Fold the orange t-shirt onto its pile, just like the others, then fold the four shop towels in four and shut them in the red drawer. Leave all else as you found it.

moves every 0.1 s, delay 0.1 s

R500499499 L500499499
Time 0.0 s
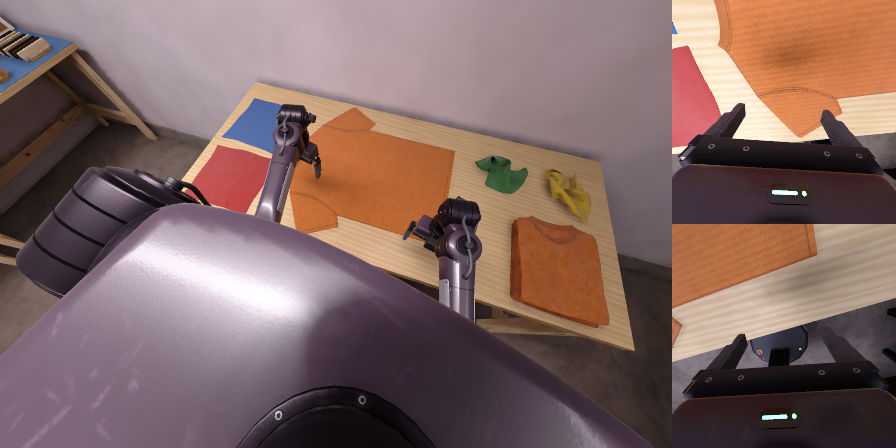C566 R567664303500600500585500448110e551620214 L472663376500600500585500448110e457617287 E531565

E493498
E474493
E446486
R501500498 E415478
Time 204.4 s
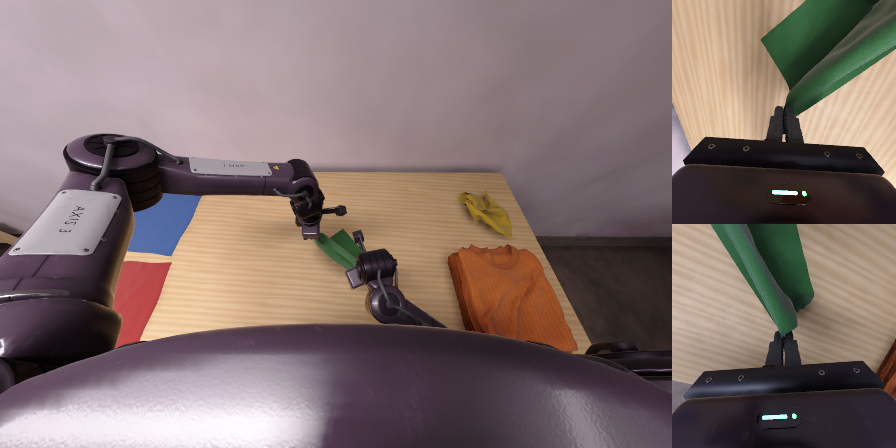C558 R519665302501597522592491537003e583618232 L482664341501598519499519402004e421559305 E500558

R481520481493505501500e476504494 L481521482496500500500
R481521480493505501500e477505493 L480521481496500500500
R481521480493505501500e477506493 L481521481496500500500
R481520480492505500500e476505493 L481521481496500500500
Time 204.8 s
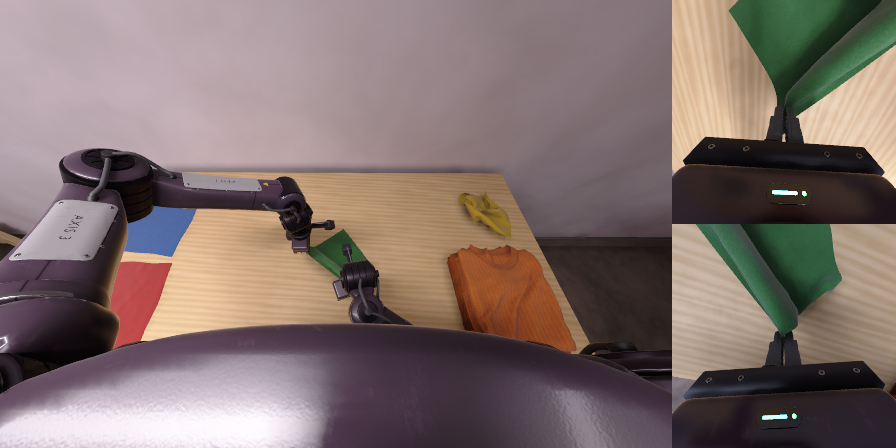C558 R511675294501599512595496531003e575621230 L473675333501599512499512401004e416563302 E500558

R481519480492505500500e476503496 L481520481496500500500
R481519480492504499500 L480519480496500501500
R480518479492504498500 L480518480496500501500
R480516480492503497500 L480517480496500500500
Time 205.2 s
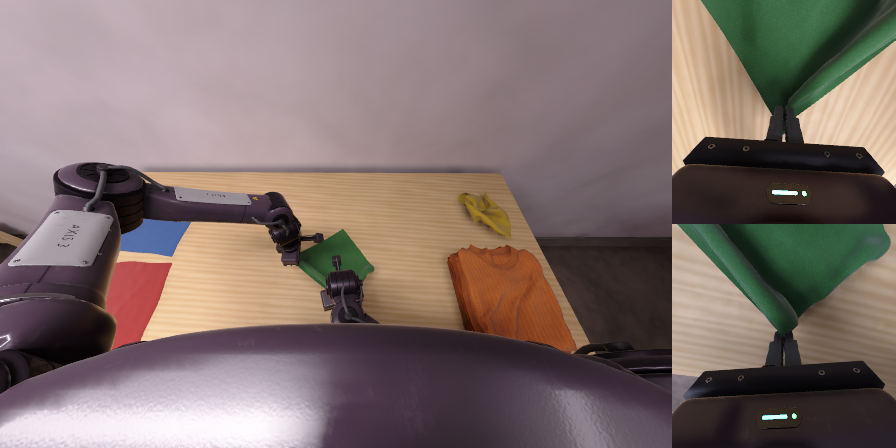C558 R503684286501600501597498524003e565622228 L465684325500600506499506400004e411567300 E500558

R480515479492503497500 L479517479497500500500
R480515479492503497500 L479515479498500500500
R479513478493502497500 L479513478
R481510479494500497500 L481510479
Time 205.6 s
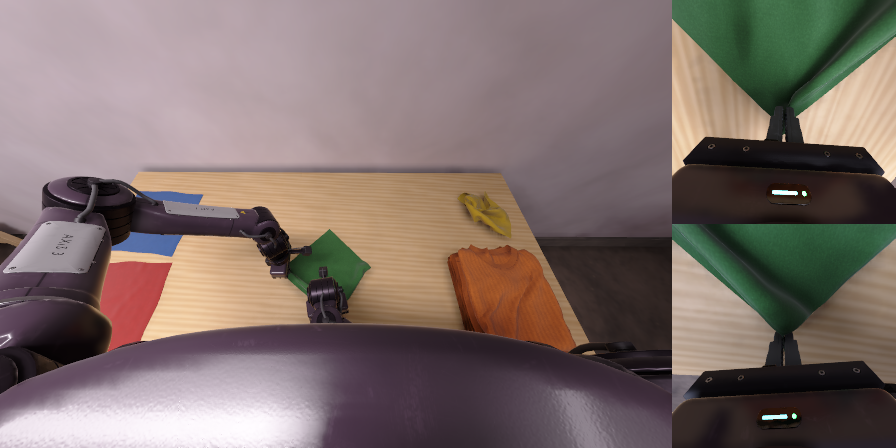C558 R494691277506599489598496520003e556623230 L456691316500600501499501400004e406570295 E500558

R489505486496500498500 L489506487
R497501495 L497501496
hold
hold
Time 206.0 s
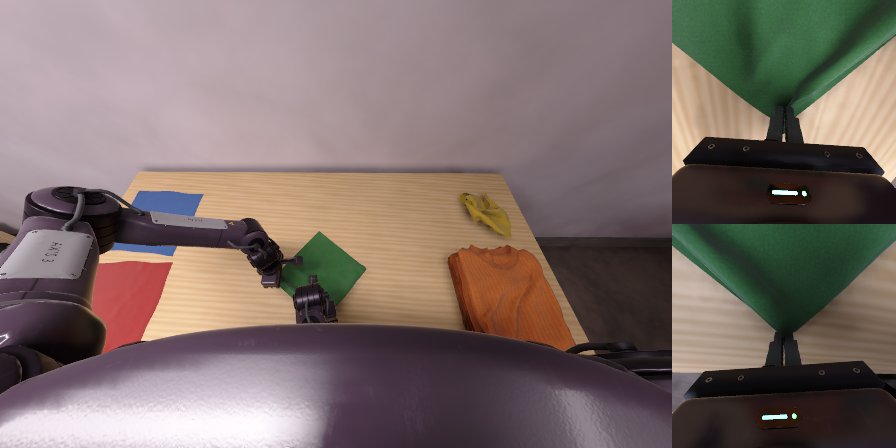C558 R489694272509598483598494520003e551623231 L451694311501600500499501400004e402571293 E500558

hold
hold
R501499498500500500527
R502498498
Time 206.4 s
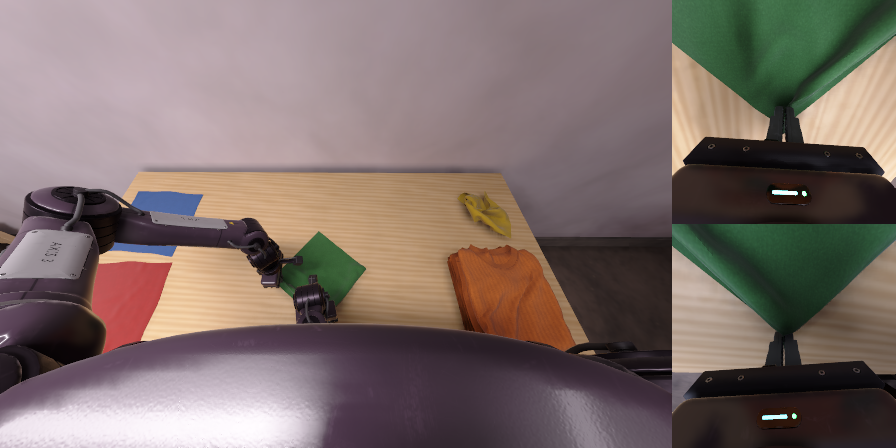C558 R489694271509598483598495520003e550623230 L451694311500600500499500400004e401571292 E500558

R502497497
R502497497
hold
Re504500497
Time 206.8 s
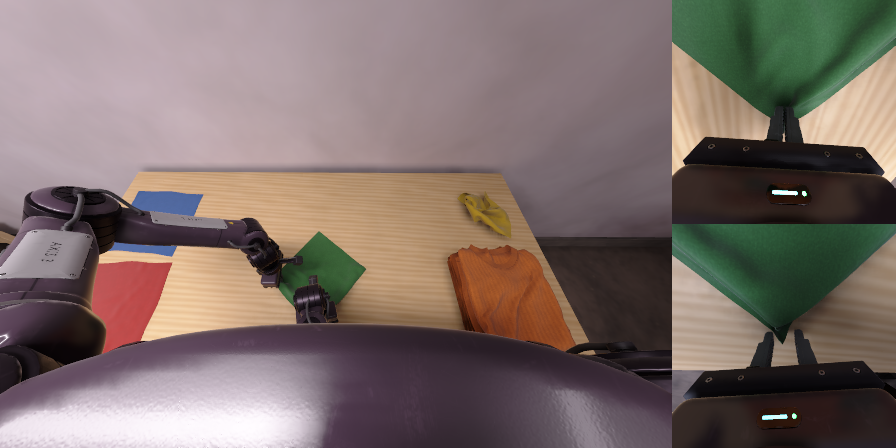C558 R489693271509598483598495520030e551623230 L451694311500600501499501400003e401571292 E500558

hold
R501499499500500501530e504500496
R502493498502501502500e511500494
R504484497505501503500
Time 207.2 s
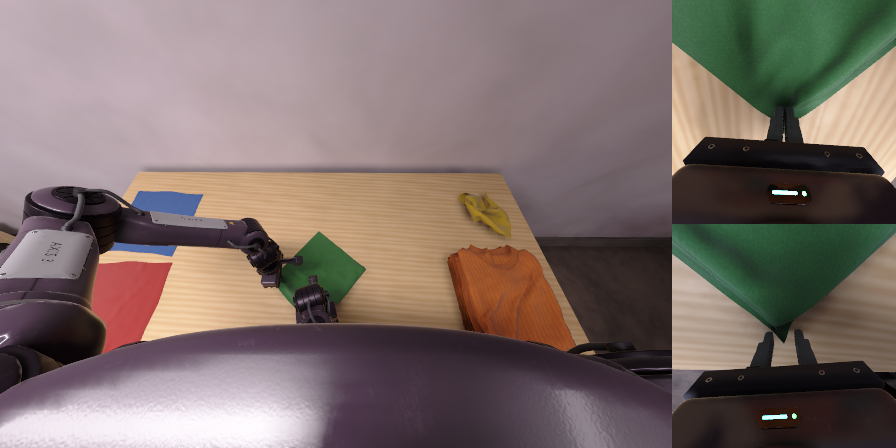C558 R489693271509598483598495520030e553623229 L451694311500600501499501400003e402571292 E500558

R505477497507501505500
R506475497508502506500
R509478508507502504500
R515485525506502502500
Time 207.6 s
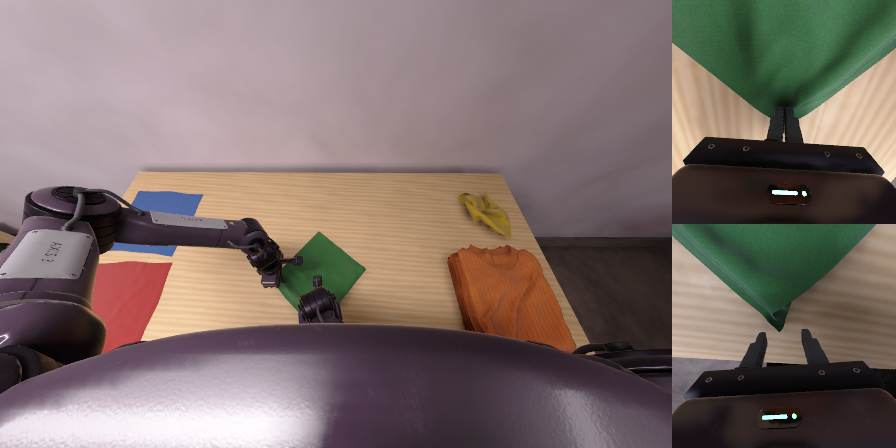C558 R491684270502600492599500517057e563623227 L451694311500600501499501400003e401571292 E500558

R519490538505503501500
R521491542505503500500
R522491543505503500500
R523492543505503500500
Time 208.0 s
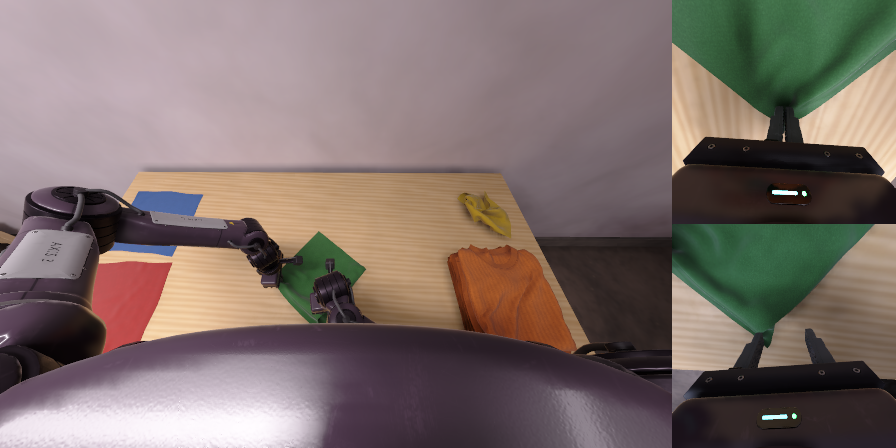C558 R498679284500600500599500513060e567622230 L450694311500600500499500400003e401571292 E500558

R520494544504502500500
R516497545503502500500
R513501545
R510504546500501500500
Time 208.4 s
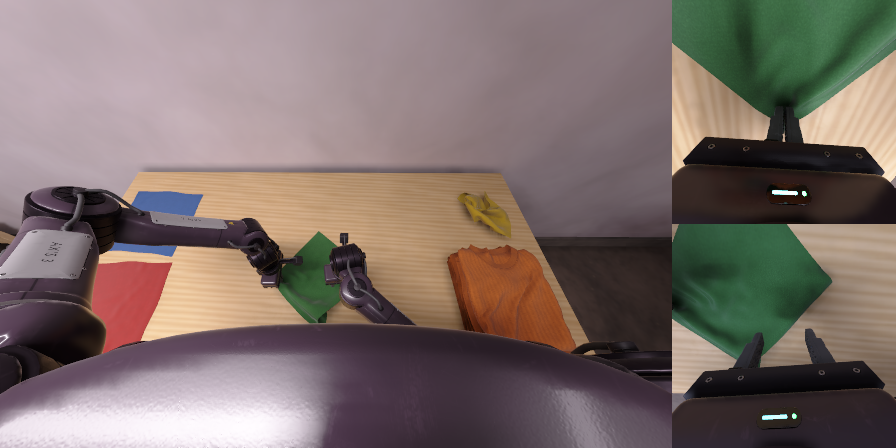C558 R506677302500600505599500510060e563623233 L450694311500600501499501400003e401571292 E500558

R509505546499501500500
R509505546499501500500
R510505546
R510505546500501500500
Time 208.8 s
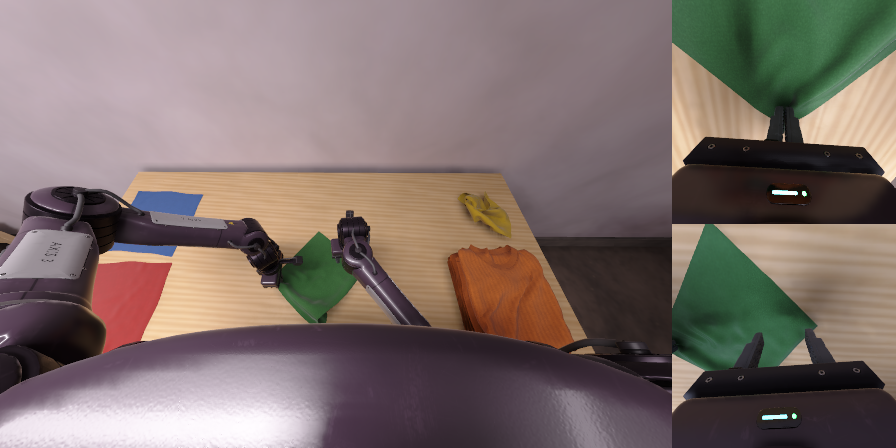C558 R511679322500600504600500508060e552622243 L451694310500600500499500400003e401571292 E500558

R507503533
R503500514500500500500
hold
hold
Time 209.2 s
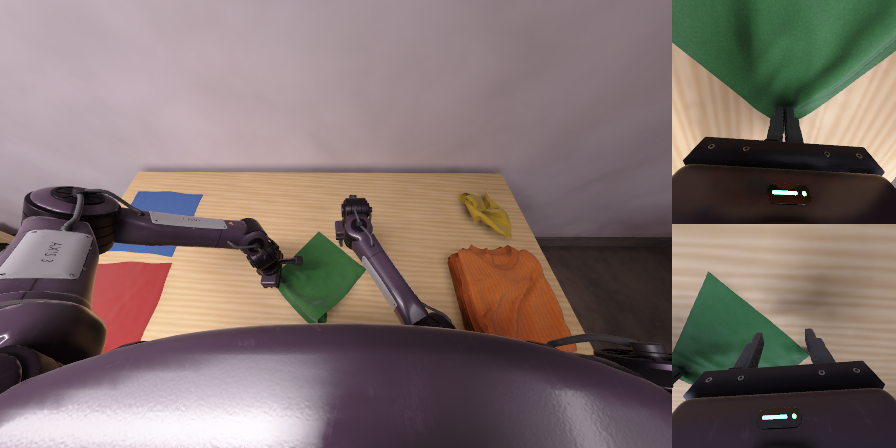C559 R514681339500600503600500507060e546620253 L451694310500600500499500400003e401571291 E500558

hold
hold
R501500500
R503500501
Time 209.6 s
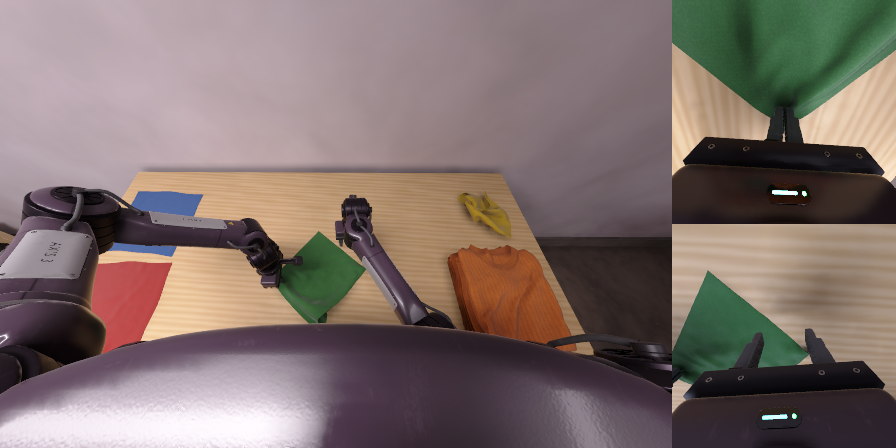C558 R514681339500600503600500507060e546620254 L450694310500600501499501400003e401571292 E500558

hold
hold
hold
hold
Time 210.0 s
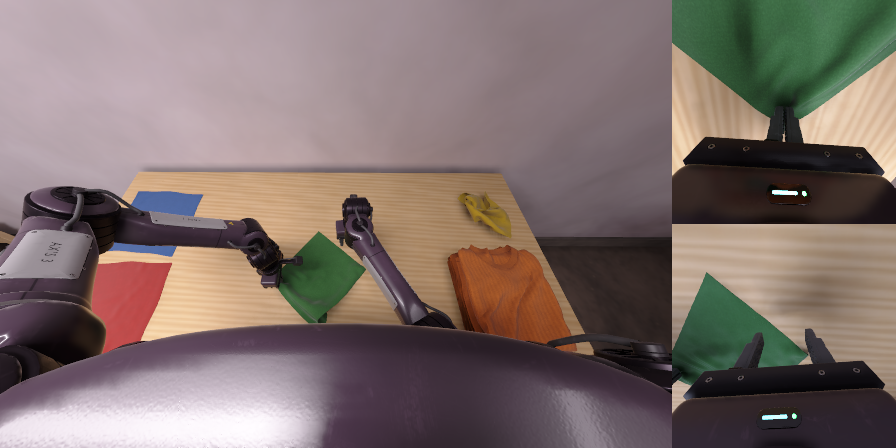C558 R514681339500600503600500507060e546620254 L451694310500600501499501400003e401571292 E500558

L502500498 B500501500
L504500498 B501503500
L506499497 B502505500
L507499497 B502507500
L508500497e507500505 B503508500
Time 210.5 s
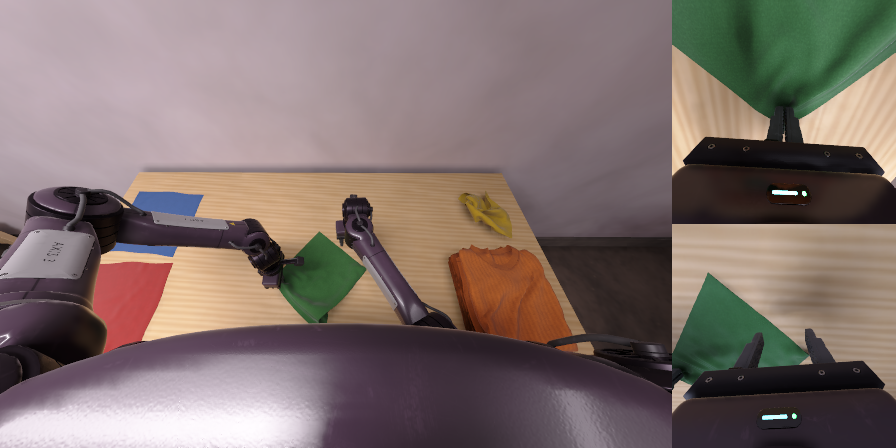C558 R514681339500600503600500507060e546620254 L452694310500600501499501400003e402571292 E500558

L510500496 B503509500
L512499495 B504511500
L513499495 B504512500
L513499495 B504513500
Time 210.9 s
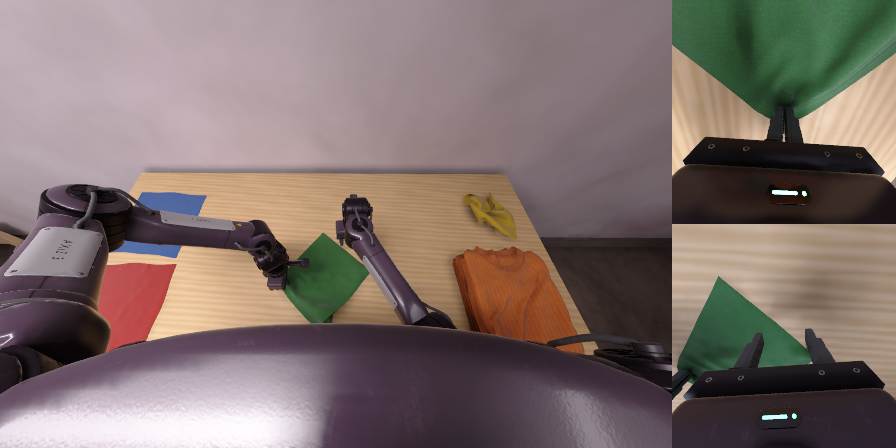C558 R514681339500600503600500507060e545620254 L455694309500600500499500400003e404572294 E500558

L514499495 B504514500
L515499494 B505515499
L516499494 B505515499
L517499494 B505515500
